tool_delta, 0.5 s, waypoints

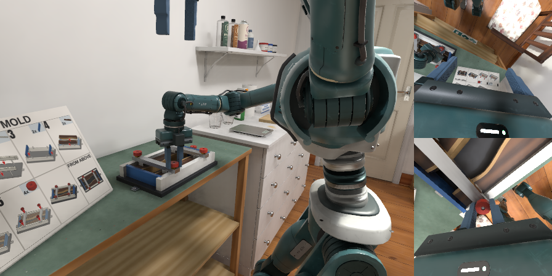R -95 340 825, 0 100 0, 86 0 51, 29. L -55 -46 517, 0 100 0, -30 0 -95, 110. Base. Camera 1262, 1 28 96, 100 -4 0

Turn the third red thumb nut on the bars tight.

R500499499500500507490 L500500500 B500500500
